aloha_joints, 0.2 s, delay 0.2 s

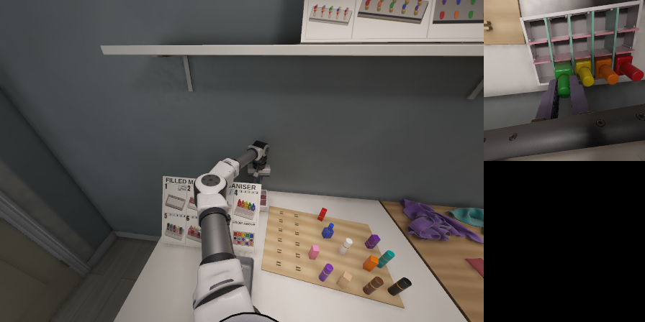R joints -27 89 97 56 87 83 147, 907 -10 111, 0 0 -100, -8 100 0, 17. Torso joints 683. Base. Camera 258 9 713, 82 8 -57, 10 -99 0
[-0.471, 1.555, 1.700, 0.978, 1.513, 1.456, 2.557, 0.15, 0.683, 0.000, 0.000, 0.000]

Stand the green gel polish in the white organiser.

[-0.464, 1.523, 1.716, 0.962, 1.529, 1.423, 2.563, 0.00, 0.684, 0.000, 0.000, 0.000]
